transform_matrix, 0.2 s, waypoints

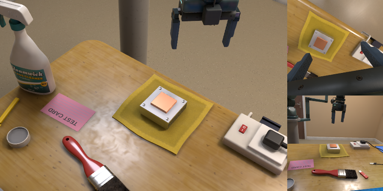R 488 95 960, 0 0 -100, 4 100 0, 110. Camera 1038 -122 1423, -65 11 -75, 14 99 2
matrix: -0.999 0.040 -0.001 0.488 0.040 0.999 0.000 0.095 0.001 0.000 -1.000 0.960; gripper: 0.110

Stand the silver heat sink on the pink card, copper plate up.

matrix: -0.984 0.179 -0.001 0.493 0.179 0.984 0.000 0.081 0.001 0.000 -1.000 0.940
